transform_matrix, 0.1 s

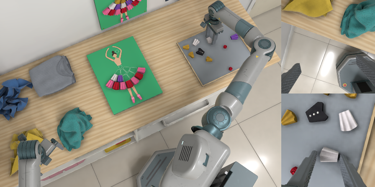R 355 -770 827, -13 6 -99, 89 -44 -14, 52. L 560 322 1104, 0 0 -100, 0 -100 0, 128. Base. Camera 118 228 2479, 21 -27 -94, -81 -59 -1
right matrix: 0.444 0.887 -0.128 0.355 0.896 -0.440 0.060 -0.770 -0.003 -0.141 -0.990 0.827; gripper: 0.052
left matrix: 1.000 0.001 -0.002 0.560 0.001 -1.000 0.001 0.322 -0.002 -0.001 -1.000 1.104; gripper: 0.128
base: 0.000 0.000 0.000

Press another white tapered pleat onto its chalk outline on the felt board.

right matrix: 0.444 0.887 -0.129 0.355 0.896 -0.439 0.062 -0.770 -0.002 -0.143 -0.990 0.826; gripper: 0.033
left matrix: 1.000 0.001 -0.001 0.560 0.001 -1.000 0.000 0.322 -0.001 0.000 -1.000 1.104
